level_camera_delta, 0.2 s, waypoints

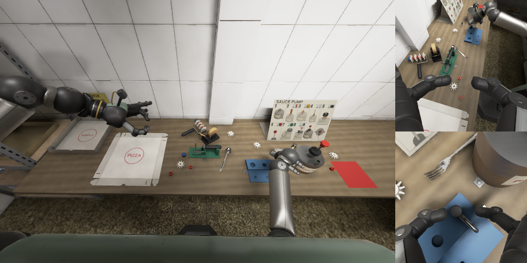R 511 721 395, 41 83 39, 73 -5 -68, 40, tips 0 -30 129, 23 103 129, 0 28 131, -23 102 129. L -185 366 353, 79 58 17, 21 0 -98, 29, tips 0 25 129, 23 -101 130, 0 -22 131, -23 -103 129. Base. Camera 1654, 0 76 65, 100 0 0

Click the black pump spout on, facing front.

R496513501501500500501t500500501i500499500m500500500r500500500 L500500500500500500501t500501500i500499499m500500500r500501501 B500500500
